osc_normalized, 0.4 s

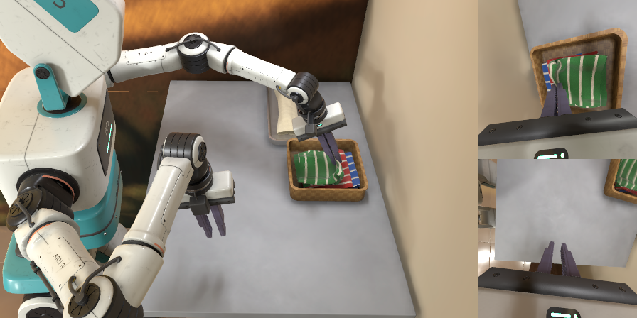R 373 -202 141, 18 8 -98, 98 -10 17, 19. L 720 72 63, 43 -4 -90, -90 10 -43, 3. Base. Camera 357 -829 938, 8 72 -68, 99 -10 0

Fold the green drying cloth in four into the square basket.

[0.000, 0.000, 0.000, 0.000, 0.000, 0.000, 0.71, 0.013, -0.005, -0.007, -0.002, -0.010, -0.001, 1.00, 0.000, 0.000, 0.000]
